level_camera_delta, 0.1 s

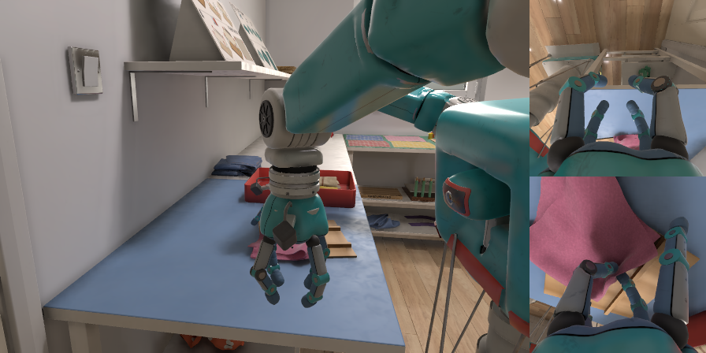R 56 336 839, -1 100 -1, 25 1 97, 0, tips 0 -9 120, 84 0 119, 0 5 119, -76 0 122. L 36 251 421, 1 100 -1, -82 0 -57, 43, tips 0 29 123, 28 0 123, 0 -28 123, -28 0 123. Base. Camera 371, 0 24 97, 100 0 0

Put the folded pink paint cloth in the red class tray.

R500491501t500516489i500500499m500479484r500500500 L500500500500500500501t500501500i500500500m500499500r500500500 B500500500
